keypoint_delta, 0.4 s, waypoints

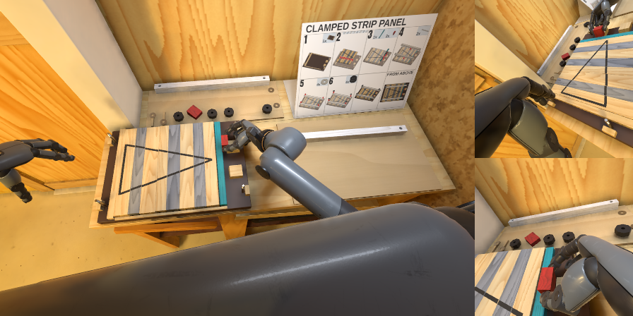R -30 608 364, -76 65 -9, 5 18 98, 19, tips 17 22 124, 26 69 125, 6 45 63, -14 43 56. L -443 487 201, 0 100 1, -44 1 -90, 96, tips 17 13 122, 29 -106 123, 6 -107 125, -18 -107 121. Base. Head -12 63. Camera 678, 0 89 45, 100 0 0

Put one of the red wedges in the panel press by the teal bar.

R500511500500502515499497485t502508498i500492498m500500501r500500500 L500500500 E499499
